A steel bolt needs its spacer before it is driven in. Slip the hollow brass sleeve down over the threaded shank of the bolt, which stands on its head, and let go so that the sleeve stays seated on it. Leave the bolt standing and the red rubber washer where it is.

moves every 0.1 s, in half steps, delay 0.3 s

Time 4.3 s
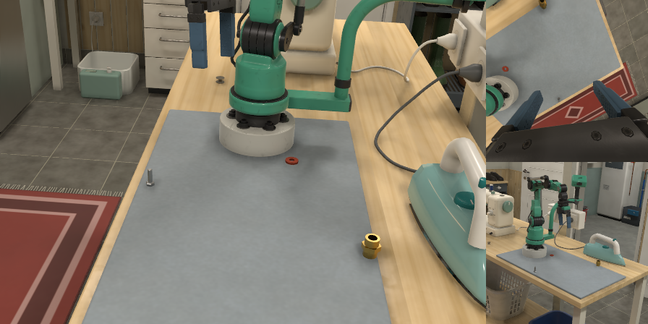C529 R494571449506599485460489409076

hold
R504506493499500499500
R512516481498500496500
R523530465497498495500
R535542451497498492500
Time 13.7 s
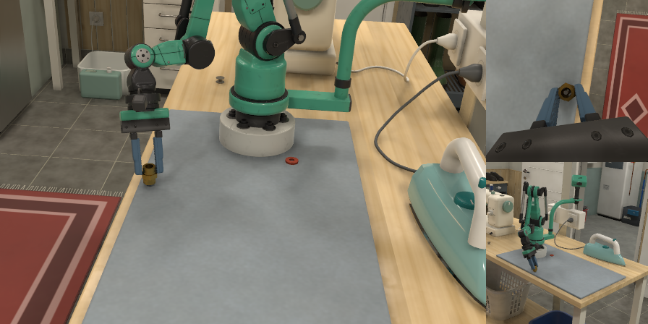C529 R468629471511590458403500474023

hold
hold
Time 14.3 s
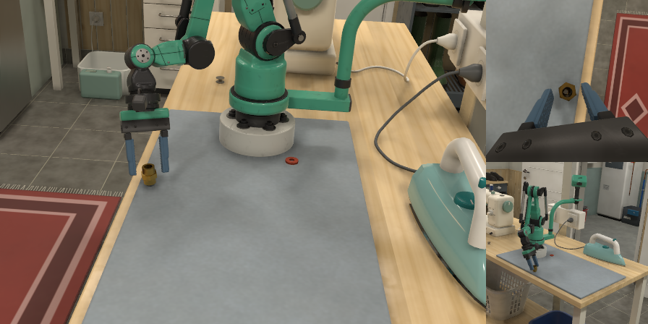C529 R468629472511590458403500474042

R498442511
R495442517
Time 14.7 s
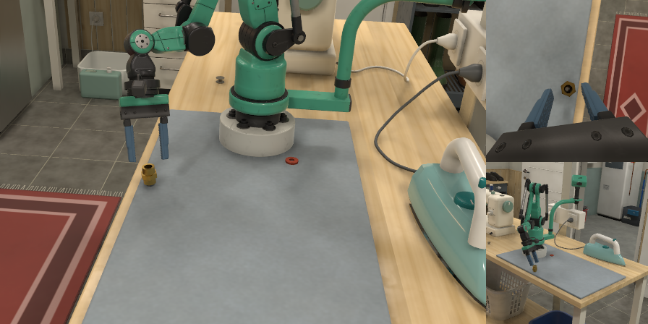C529 R468622473512590458403500474042

R495474514
R496488507
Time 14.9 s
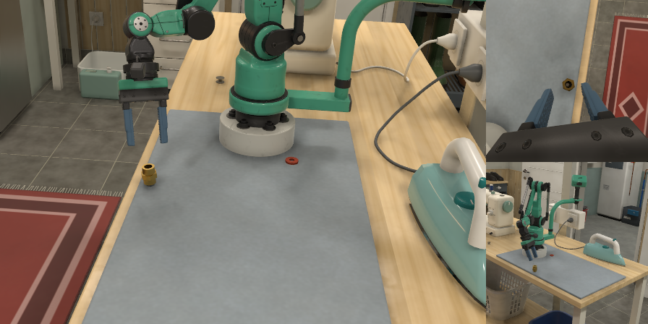C529 R467615475511590458403500474042

hold
hold
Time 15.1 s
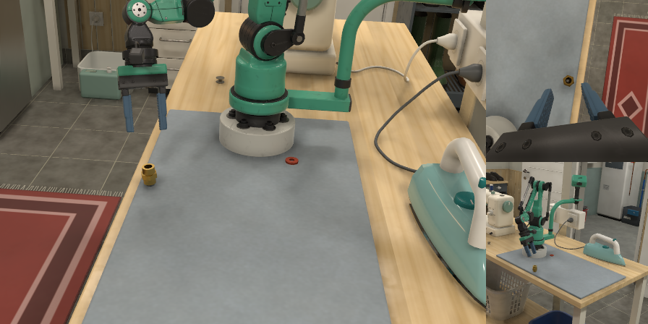C529 R467611477512590458403500474042

hold
hold
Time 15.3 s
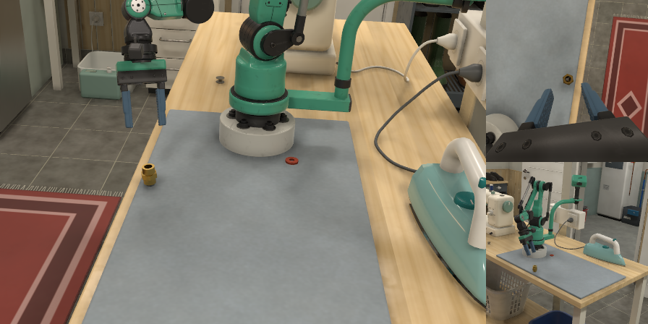C529 R466610477511590458403500474042

hold
hold
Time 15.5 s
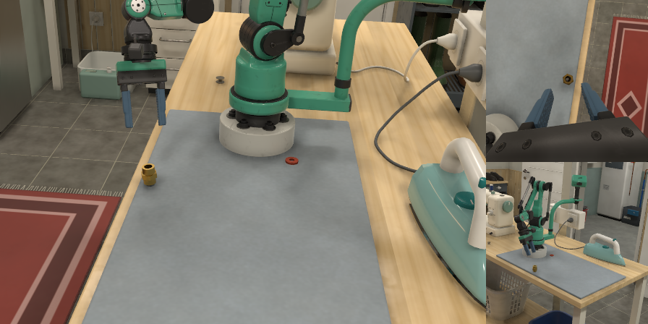C529 R466610477511590458403500474042

hold
hold
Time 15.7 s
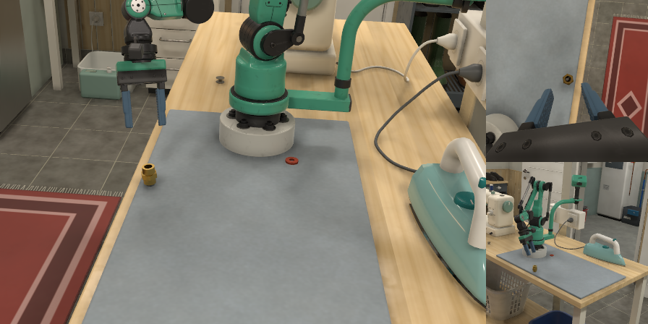C529 R466610477511590458403500474042

hold
hold
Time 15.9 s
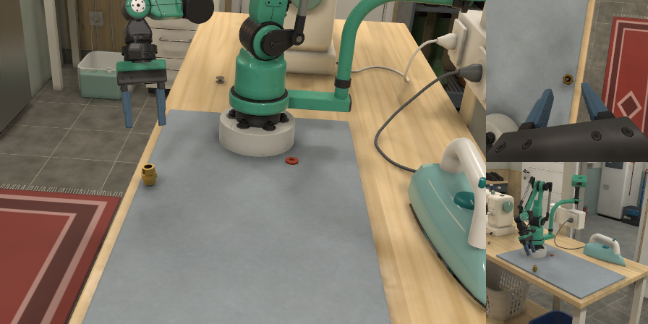C529 R466610477511590458403500474042

done
